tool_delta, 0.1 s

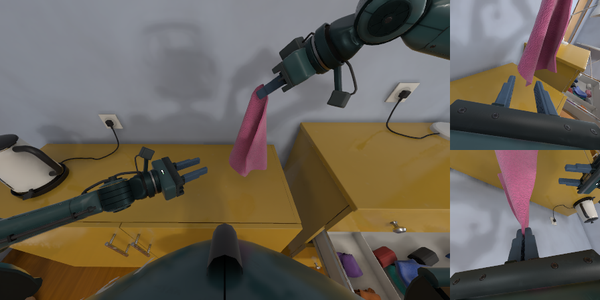R 93 145 357, -53 70 48, -67 1 -74, 3. L -77 346 299, 80 19 57, 58 0 -81, 36. Base. Head 0 43. Camera 798, 0 68 73, 100 0 0

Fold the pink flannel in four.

R500500500500500500497 B500500500 E500500
